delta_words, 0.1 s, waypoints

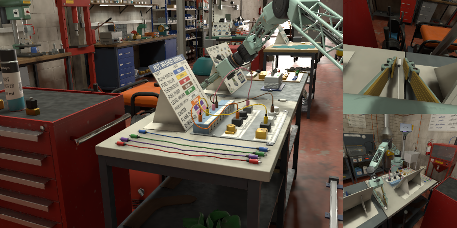R 150 408 1913, -71 62 33, 43 0 90, 26. Base. Camera 1315, -1 28 96, 100 3 0

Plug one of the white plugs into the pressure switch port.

R left 6 down 14 away 4 tipaway 0 B500500500
